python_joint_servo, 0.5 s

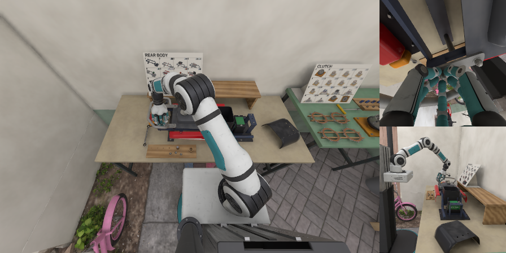R joints -36 50 76 13 73 -165, 492 379 197, -37 0 -93, -90 -25 36, 19, tips 0 -18 146, 16 -5 147, 11 15 146, -10 12 146, -16 -5 147. Torso joints 713. Base. Head 0 57. Camera 13 190 906, 54 0 -84, 0 -100 0
arm.servo_j([-0.622, 0.871, 1.327, 0.232, 1.266, -2.883])
arm.gripper.move(0.019)
arm.move_thumb(0.000, -0.018, 0.146)
arm.move_index(0.016, -0.005, 0.147)
arm.move_middle(0.011, 0.015, 0.146)
arm.move_ring(-0.010, 0.012, 0.146)
arm.move_little(-0.016, -0.005, 0.147)
torso.move(0.713)
base.move(0.000, 0.000, 0.000)
head.move(0.001, 0.996)

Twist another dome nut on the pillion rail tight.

arm.servo_j([-0.623, 0.870, 1.329, 0.231, 1.264, -2.880])
arm.gripper.move(0.006)
arm.move_thumb(0.000, -0.017, 0.146)
arm.move_index(0.013, -0.005, 0.147)
arm.move_middle(0.005, 0.008, 0.147)
arm.move_ring(-0.005, 0.006, 0.147)
arm.move_little(-0.009, -0.003, 0.147)
